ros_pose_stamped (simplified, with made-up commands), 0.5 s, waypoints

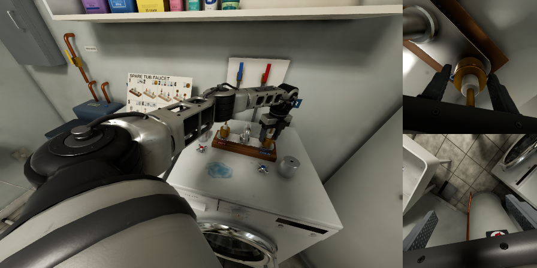R 358 -310 420, 0 0 -100, 0 100 0, 110. L 613 280 84, 0 0 -100, 91 -41 0, 58. Base. Head 55 38. Camera 90 71 475, 46 64 -61, 82 -58 0
right_pose: {position: {x: 0.3584, y: -0.3097, z: 0.4199}, orientation: {x: 0.000, y: 1.000, z: 0.000, w: 0.000}}
right_gripper: {position: 0.1100}
left_pose: {position: {x: 0.6135, y: 0.2797, z: 0.0840}, orientation: {x: 0.838, y: 0.545, z: 0.001, w: 0.001}}
left_gripper: {position: 0.0584}
base: {forward: 0.0000, left: 0.0000, turn_left: 0.000}
head: {pan: 0.953, tilt: 0.659}

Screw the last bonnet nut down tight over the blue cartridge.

right_pose: {position: {x: 0.3593, y: -0.3100, z: 0.4199}, orientation: {x: 0.000, y: 1.000, z: 0.000, w: 0.000}}
left_pose: {position: {x: 0.6134, y: 0.2793, z: 0.0843}, orientation: {x: 0.838, y: 0.546, z: 0.001, w: 0.000}}
left_gripper: {position: 0.0109}
